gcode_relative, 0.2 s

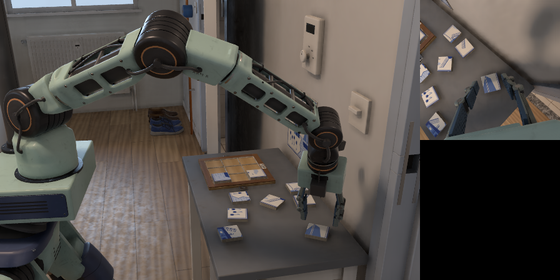R 660 -40 58, 15 35 -93, 90 -44 -2, 64. Base. Camera 348 -938 631, 5 92 -38, 100 -6 -2

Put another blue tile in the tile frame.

G91 G1 X-0.8 Y0.0 Z-14.2
